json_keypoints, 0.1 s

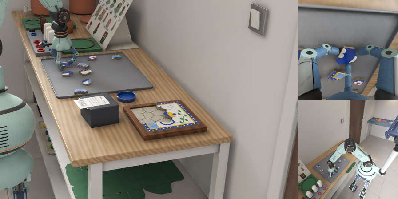R 278 -359 10, 11 -5 -99, 88 -45 12, 48, tips 0 -32 133, 28 16 133, -28 16 132. Base. Camera -1803 6 813, 85 -33 -42, -34 -94 4
{"arm": {"points": [264.1, -353.1, 129.0, 247.3, -343.5, 5.7, 307.7, -374.5, 14.1], "thumb": [0.0, -32.3, 132.7], "index": [28.3, 16.3, 132.5], "middle": [-27.6, 15.6, 132.3]}, "base": [0.0, 0.0, 0.000]}

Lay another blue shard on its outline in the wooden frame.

{"arm": {"points": [263.8, -354.2, 128.0, 247.1, -344.7, 4.7, 307.6, -375.7, 13.1], "thumb": [0.0, -31.4, 132.7], "index": [28.3, 16.4, 132.5], "middle": [-26.9, 14.9, 132.3]}, "base": [-0.2, 0.0, 0.000]}
